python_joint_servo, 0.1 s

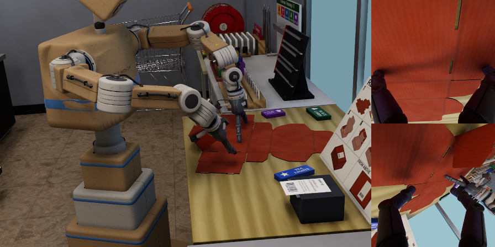R joints 91 41 -101 86 -34 23 28, 504 -130 74, 17 73 -66, -49 65 58, 74, tips 0 -45 146, 0 45 147. L joints 98 1 -115 62 -67 8 65, 510 126 -3, 16 1 -99, -4 100 1, 126, tips 0 100 127, 0 -103 128. Torso joints 425. Base. Camera 807 -1560 669, -28 90 -34, 96 27 -7
right.servo_j([1.590, 0.716, -1.769, 1.492, -0.592, 0.404, 0.496])
right.gripper.move(0.074)
right.move_thumb(0.000, -0.045, 0.146)
right.move_index(0.000, 0.045, 0.147)
left.servo_j([1.712, 0.024, -2.007, 1.075, -1.163, 0.142, 1.138])
left.gripper.move(0.126)
left.move_thumb(0.000, 0.100, 0.127)
left.move_index(0.000, -0.103, 0.128)
torso.move(0.425)
base.move(0.000, 0.000, 0.000)

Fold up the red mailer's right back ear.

right.servo_j([1.481, 0.710, -1.662, 1.437, -0.551, 0.311, 0.768])
right.move_index(0.000, 0.045, 0.146)
left.servo_j([1.705, -0.009, -2.029, 1.050, -1.177, 0.145, 1.128])
left.move_thumb(0.000, 0.105, 0.123)
left.move_index(0.000, -0.096, 0.133)
